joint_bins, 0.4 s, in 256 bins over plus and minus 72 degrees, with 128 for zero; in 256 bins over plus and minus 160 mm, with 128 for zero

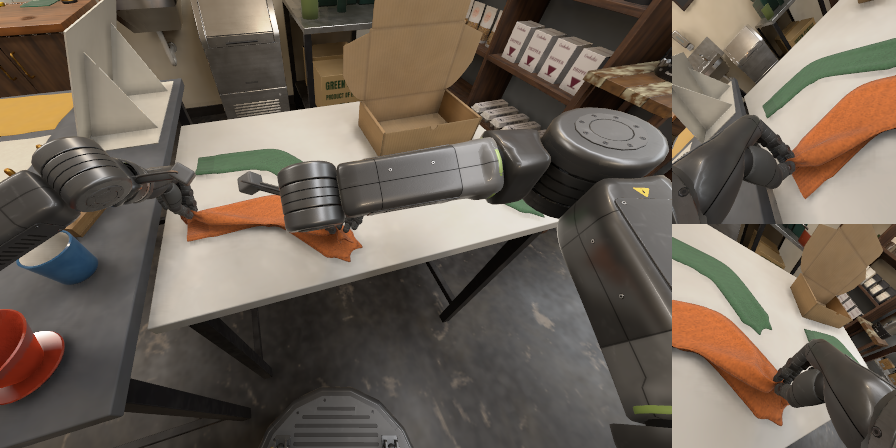R joints 102 12 -95 111 57 -103 116, 464 8 24, 4 -1 -100, 94 -34 5, 0, tips 14 39 125, 22 51 126, 5 51 126, -12 47 122, -28 49 109. L joints 65 67 -52 120 51 -78 54, 506 311 24, 5 0 -100, -99 -11 -5, 0, tips 16 -35 124, 22 -50 125, 6 -48 126, -12 -47 122, -28 -49 110. Torso joints 197. Base. Head 0 43. Camera 146 2 425, 62 0 -78, 0 -100 0

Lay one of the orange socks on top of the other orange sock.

124 128 124 128 123 130 130 0 126 112 137 130 143 135 128 138 131 128 134 128 126 134 130 126 130 122 128 123 134 131 0 126 142 135 130 115 134 128 116 131 128 122 128 127 122 129 128 128 128 128 128 128
